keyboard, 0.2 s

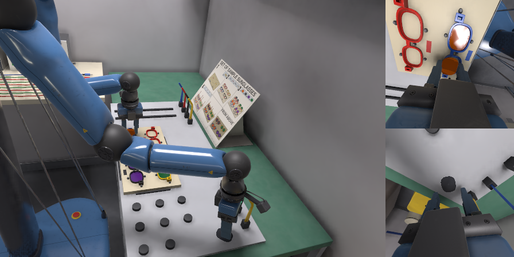R 192 645 490, 12 99 -6, 42 0 91, 54. L -184 650 930, 0 100 0, -94 0 -34, 38. Base. Camera 1503, 7 54 84, 99 -13 0

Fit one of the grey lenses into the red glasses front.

L> a6 w1 e2 x36
